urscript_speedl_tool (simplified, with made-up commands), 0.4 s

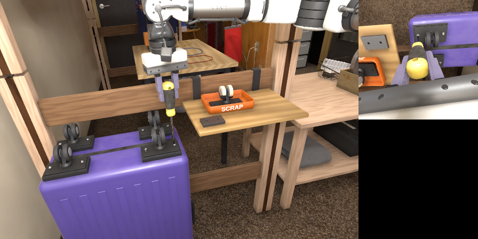R -48 252 601, 1 100 0, -93 1 -36, 32. Base. Camera 1101, -3 48 87, 100 7 0

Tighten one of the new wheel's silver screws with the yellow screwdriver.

speedl(in_tool([0.000, 0.001, 0.012, 0.00, 0.00, -0.07]), a=5)
rq_move(200)
set_base([0.000, 0.000, 0.000])
